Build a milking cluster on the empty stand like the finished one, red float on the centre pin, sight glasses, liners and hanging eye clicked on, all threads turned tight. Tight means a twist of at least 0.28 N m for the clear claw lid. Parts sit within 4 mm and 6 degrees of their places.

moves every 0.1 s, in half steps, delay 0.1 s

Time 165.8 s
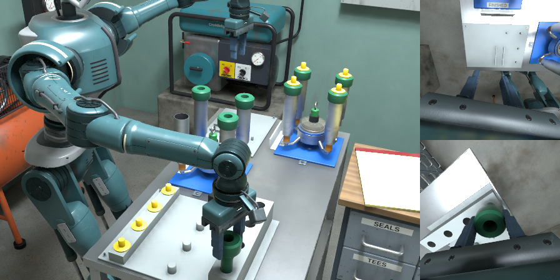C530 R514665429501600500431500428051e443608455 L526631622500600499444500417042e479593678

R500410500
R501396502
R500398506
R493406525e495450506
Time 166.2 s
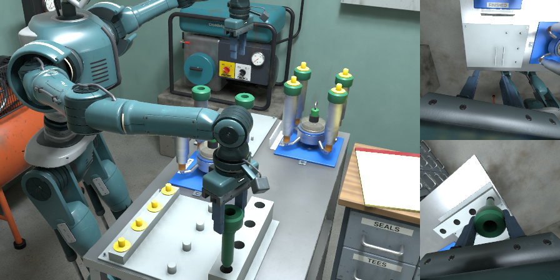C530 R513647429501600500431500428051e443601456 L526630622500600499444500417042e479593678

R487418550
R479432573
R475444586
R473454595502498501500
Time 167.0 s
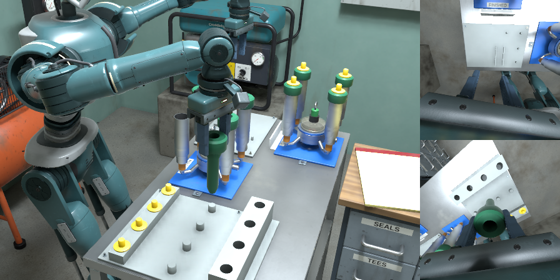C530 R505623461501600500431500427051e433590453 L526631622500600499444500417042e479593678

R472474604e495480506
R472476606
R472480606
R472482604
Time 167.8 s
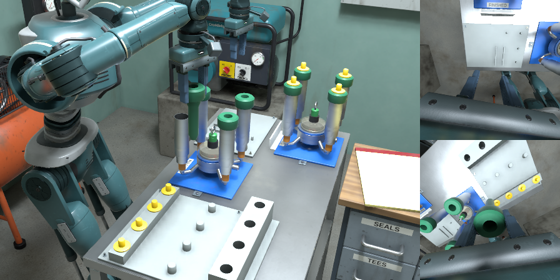C530 R494614501501600499432501426051e436581458 L526631622500600499444500417042e479593678

R472488604e530470539
R473490601e531472543
R473492595e529472544
R479496573e521478536
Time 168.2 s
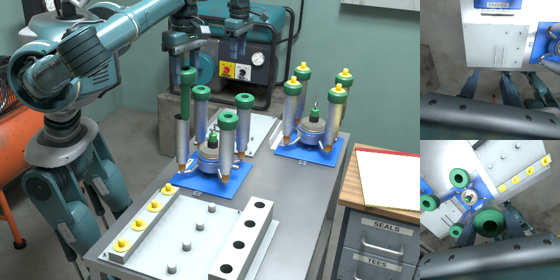C530 R487612525501600500432501426051e442575466 L526631622500600499444500417042e479592678

R488500545502498499500
R493502521
hold
R500500500
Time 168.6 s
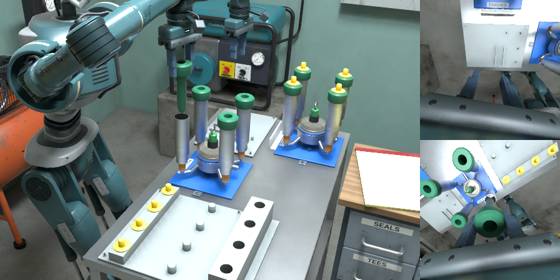C530 R485612534502600500433501426051e445572471 L526631622500600499444500417042e479593678

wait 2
R500510500
R500522500
R500536500
R500546500
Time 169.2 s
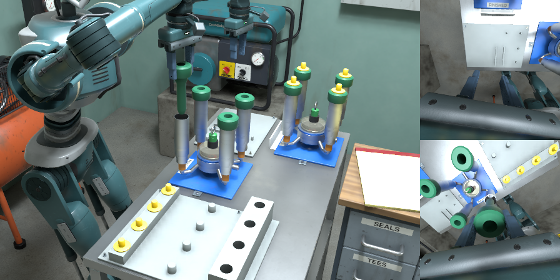C530 R485614534502600500433501426051e446573471 L526630622500600499444500417042e479593678

R498568501
R498584501
R498584501e510528491
R500572500e509522495
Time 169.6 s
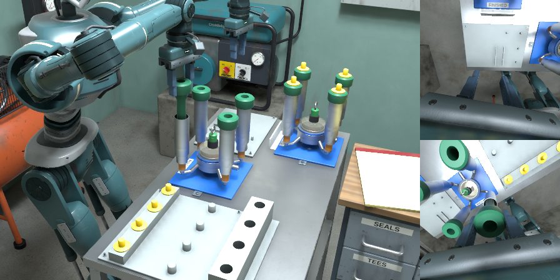C530 R485627534502600500433501426051e448579469 L526630622500600499444500417042e479593678

R500554500500500500500
R500540500
R500532500
R500530500
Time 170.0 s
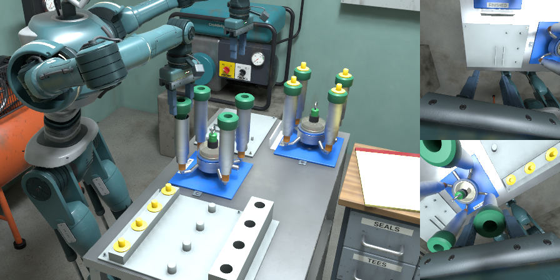C530 R485640534502600500433501426051e449583468 L526630622500600499444500417042e479592678

R498528501
R498526501
R498534501
R499542498
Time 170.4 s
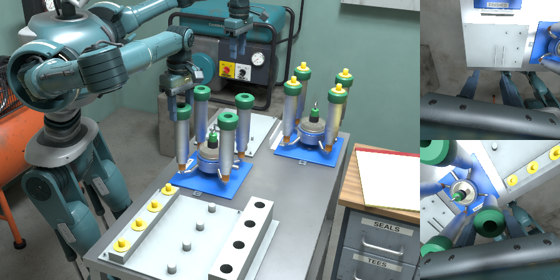C530 R485643534502600500433502426051e450585467 L526630622501600499444500417042e479592678

hold
R499538498
R499522498
R499506498
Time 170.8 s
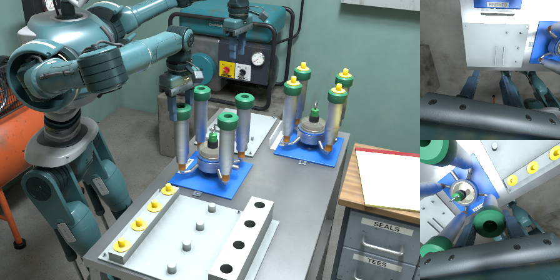C530 R485643534502600500433501426051e450585467 L526630622501600499444500417042e479592678

R500502500
hold
R498502501
hold
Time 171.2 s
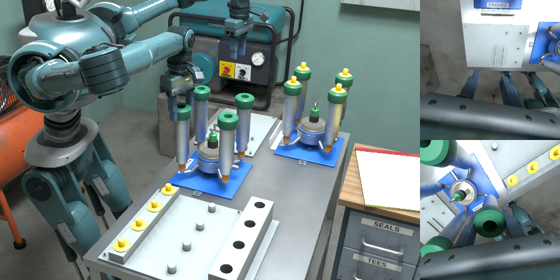C530 R485643534502600500433501426051e450585467 L526631622500600499444500417042e479593678

hold
R500500500500500500500
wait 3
R500500500500500500521
hold
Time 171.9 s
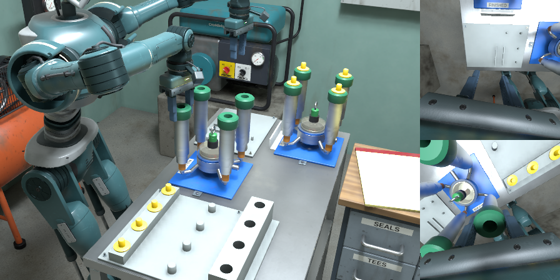C530 R485643534502600500433501426051e450585467 L526630622500600499444500417042e479592678

hold
hold
hold
R500488500501500502500
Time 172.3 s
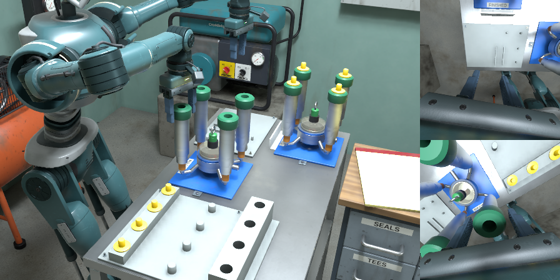C530 R485643534502600500433501426072e450585467 L526630622500600499444500417042e479592678

R500472500
R499446496
R498422492
R494406481
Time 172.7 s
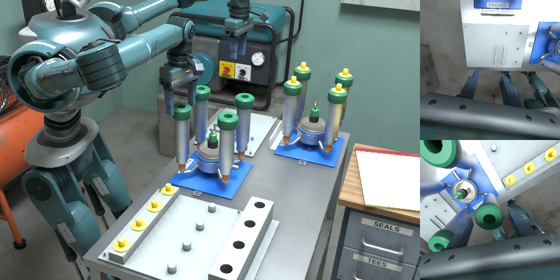C530 R485635534501600500433501426072e449583467 L526631622500600499444500417042e479592678

R491406469e469468492
R488428458e464478483
R486456450e463494473
R484500444e465514464
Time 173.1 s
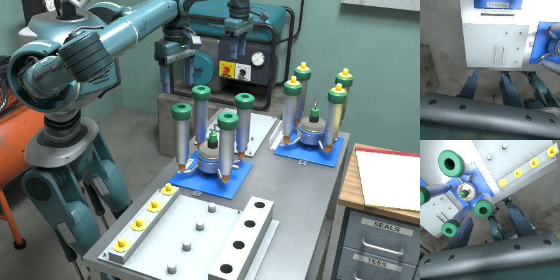C530 R483618527501600500433501426072e443577465 L526630622500600499444500417042e479593678

R483536442498502501500
R483570449
R486588458
R491598469
